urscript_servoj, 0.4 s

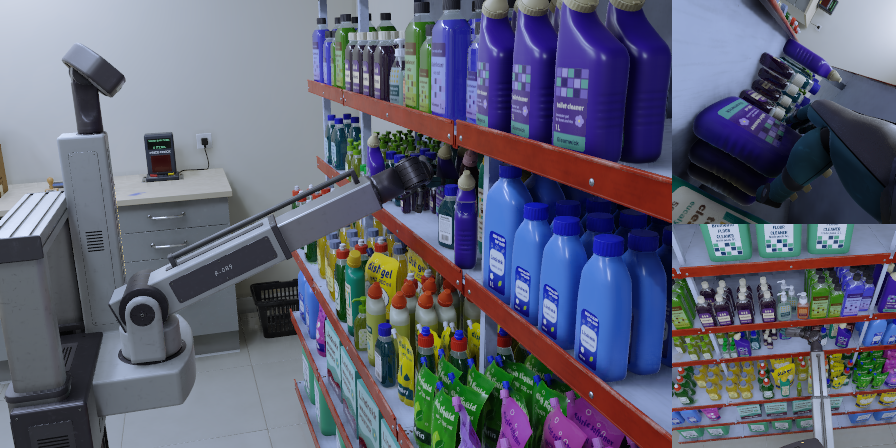R joints 4 112 225 67 -64 -143, 858 118 441, 94 27 -21, -28 96 -1, 93, tips 15 -10 121, 22 105 119, 4 106 123, -13 106 119, -28 102 98. Torso joints 513. Base. Camera 167 -1565 832, 21 94 -27, 97 -23 -4
servoj([0.0647, 1.9497, 0.225, 1.1607, -1.1255, -2.4994])
rq_move(0)
set_thumb([0.015, -0.010, 0.121])
set_index([0.022, 0.105, 0.119])
set_middle([0.004, 0.106, 0.123])
set_ring([-0.013, 0.106, 0.119])
set_little([-0.028, 0.102, 0.098])
set_torso([0.513])
set_base([0.000, 0.000, 0.0000])

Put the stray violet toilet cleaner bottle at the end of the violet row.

servoj([0.0673, 1.9627, 0.206, 1.1215, -1.0806, -2.4562])
rq_move(1)
set_thumb([0.015, -0.012, 0.120])
set_index([0.022, 0.106, 0.118])
set_middle([0.004, 0.108, 0.121])
set_ring([-0.013, 0.108, 0.118])
set_little([-0.028, 0.104, 0.097])
